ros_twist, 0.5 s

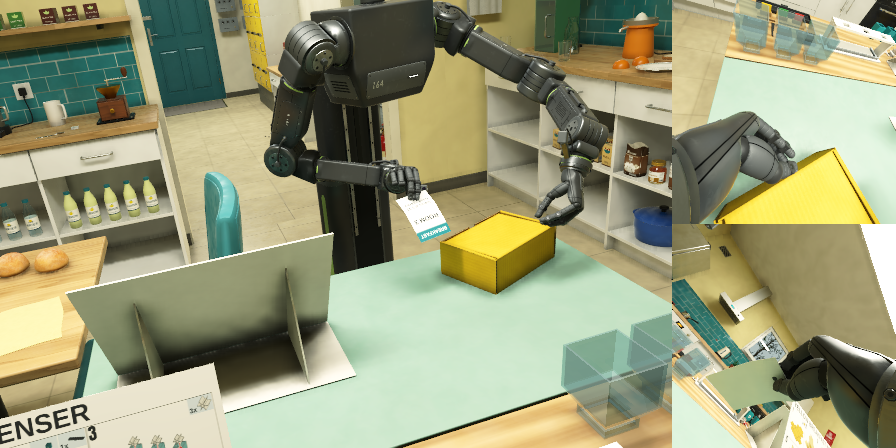R 343 -168 196, 74 -54 -40, 43 -8 90, 0, tips 12 36 104, 20 46 105, 5 45 105, -9 36 47, -18 35 43. L 547 12 145, -48 -65 -59, -84 14 53, 3, tips 12 -29 104, 17 -45 106, 4 -44 106, -11 -44 103, -23 -46 92. Base. Camera 1196 -939 636, -77 51 -39, 58 80 -11

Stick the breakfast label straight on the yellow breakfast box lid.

right_twist: {linear: {x: 0.107, y: 0.208, z: -0.025}, angular: {x: -0.01, y: -0.05, z: 0.32}}
right_gripper: {position: 0.000}
right_thumb: {thumb_x: 0.000, thumb_y: 0.000, thumb_z: 0.000}
right_index: {index_x: 0.000, index_y: 0.000, index_z: 0.000}
right_middle: {middle_x: 0.000, middle_y: 0.000, middle_z: 0.000}
right_ring: {ring_x: 0.000, ring_y: 0.000, ring_z: 0.000}
right_little: {little_x: 0.000, little_y: 0.000, little_z: 0.000}
left_twist: {linear: {x: -0.029, y: -0.019, z: 0.010}, angular: {x: 0.29, y: -0.44, z: -0.54}}
left_gripper: {position: 0.000}
left_thumb: {thumb_x: 0.001, thumb_y: -0.025, thumb_z: -0.007}
left_index: {index_x: -0.002, index_y: 0.013, index_z: -0.005}
left_middle: {middle_x: 0.000, middle_y: 0.006, middle_z: -0.004}
left_ring: {ring_x: 0.000, ring_y: 0.000, ring_z: 0.000}
left_little: {little_x: 0.000, little_y: 0.000, little_z: 0.000}
cmd_vel: {linear: {x: 0.000, y: 0.000}, angular: {z: 0.000}}
